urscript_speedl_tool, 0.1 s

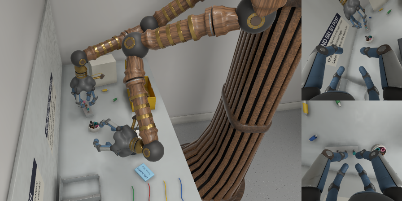R -318 1001 1129, 0 100 0, -31 0 -95, 40, tips 0 -30 179, 30 0 179, 0 29 179, -29 0 179. L -156 901 797, -73 37 58, 63 4 77, 79, tips 0 50 179, 50 0 179, 0 -49 179, -50 0 179. Base. Camera 1100, 3 65 76, 100 -5 0

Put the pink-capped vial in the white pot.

speedl(in_tool([-0.149, -0.176, 0.003, 0.00, 0.00, 0.00]), a=5) # right
rq_move(203) # right
set_thumb([0.000, 0.000, 0.000]) # right
set_index([0.000, 0.000, 0.000]) # right
set_middle([0.000, 0.000, 0.000]) # right
set_ring([0.000, 0.000, 0.000]) # right
speedl(in_tool([0.000, 0.000, 0.000, 0.00, 0.00, 0.00]), a=5) # left
rq_move(151) # left
set_thumb([0.000, 0.000, 0.000]) # left
set_index([0.000, 0.000, 0.000]) # left
set_middle([0.000, 0.000, 0.000]) # left
set_ring([0.000, 0.000, 0.000]) # left
set_base([0.000, 0.000, 0.00])
